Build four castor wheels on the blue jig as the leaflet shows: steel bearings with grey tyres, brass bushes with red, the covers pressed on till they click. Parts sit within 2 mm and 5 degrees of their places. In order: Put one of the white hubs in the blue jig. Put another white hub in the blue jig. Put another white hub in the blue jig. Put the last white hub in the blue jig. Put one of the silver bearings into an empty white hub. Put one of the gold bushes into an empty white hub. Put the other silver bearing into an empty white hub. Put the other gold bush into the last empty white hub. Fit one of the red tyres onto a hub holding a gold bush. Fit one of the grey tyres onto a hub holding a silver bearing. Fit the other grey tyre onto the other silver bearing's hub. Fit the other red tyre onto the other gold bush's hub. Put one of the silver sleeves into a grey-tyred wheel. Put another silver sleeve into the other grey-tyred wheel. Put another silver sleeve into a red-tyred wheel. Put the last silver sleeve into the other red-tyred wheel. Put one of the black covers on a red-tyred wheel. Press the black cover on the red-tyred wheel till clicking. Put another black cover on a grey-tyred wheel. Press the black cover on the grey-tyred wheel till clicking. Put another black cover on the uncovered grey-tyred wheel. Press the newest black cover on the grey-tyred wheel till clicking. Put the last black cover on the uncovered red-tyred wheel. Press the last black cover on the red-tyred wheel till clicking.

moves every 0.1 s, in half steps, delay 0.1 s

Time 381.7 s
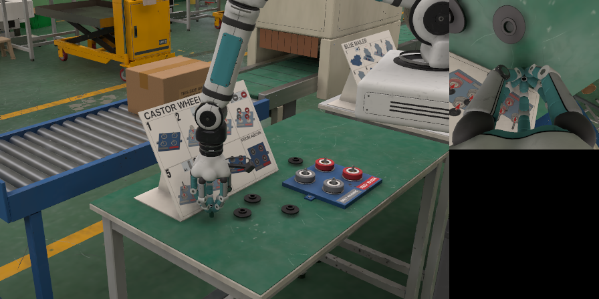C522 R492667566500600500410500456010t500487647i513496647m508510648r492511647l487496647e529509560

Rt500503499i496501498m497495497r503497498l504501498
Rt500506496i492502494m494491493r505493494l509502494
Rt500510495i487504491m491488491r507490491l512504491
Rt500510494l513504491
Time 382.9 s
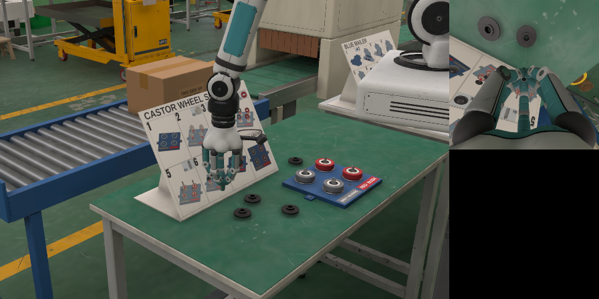C522 R501649574500600500410499456007t500488646i511496646m507509647r493509646l489497647e539492565

R582498565r508491493l513502492
R583500566
R582498567
R582498565
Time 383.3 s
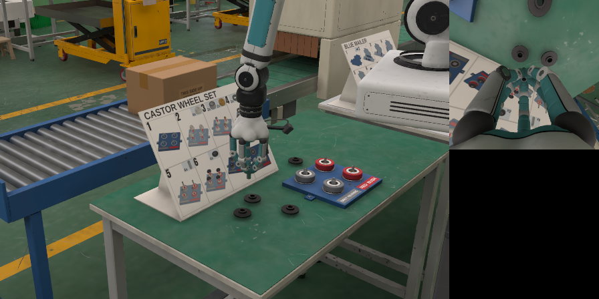C522 R519648588500600499410499456007t500488646i511496647m507509647r493509646l489497646e546488577

R582498565
R582498565
R583500566
R583500566
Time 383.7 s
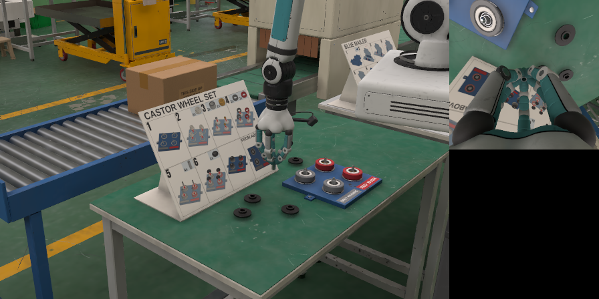C522 R537648603500600499410499456007t500488646i511496647m507509647r493509646l489497646e556486589

R582498565
R580498566m491490493l513502493
R582500565
R582500565
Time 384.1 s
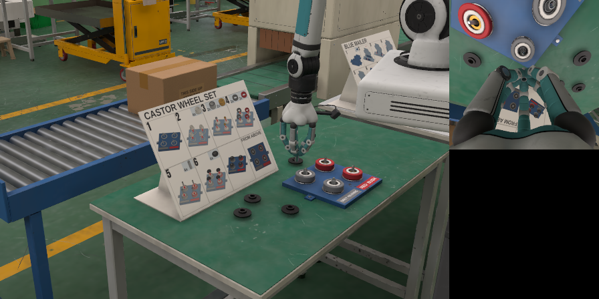C522 R555648617499600499410499456007t500488646i511496647m507509647r493509646l489496646e568486602

R577502561
R571506556
R557508544
R540512530
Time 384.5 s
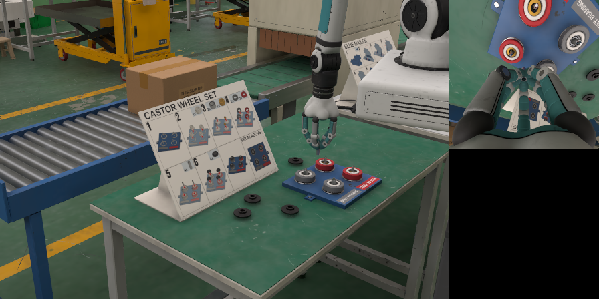C522 R572649631499600499410499456007t500488646i511496647m507509647r493509646l489496647e582487611

R523510516
R508504506
hold
hold
